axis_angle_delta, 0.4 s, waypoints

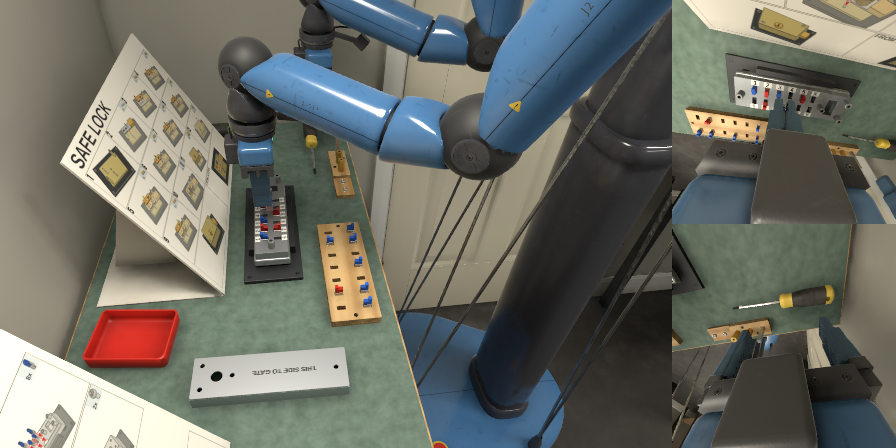R 330 -326 114, 0 0 -100, 0 -100 0, 94. L 452 -41 95, -1 0 -100, 1 -100 0, 5. Base. Camera 419 570 575, -11 -74 -67, -99 13 2

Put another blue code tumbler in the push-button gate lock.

right position: 0.0 0.0 0.0
left position: 1.2 -1.1 0.0; rotation: -0.72 -0.69 -0.06 0.3; gripper: 0.0
base: 0.0 0.0 0.0
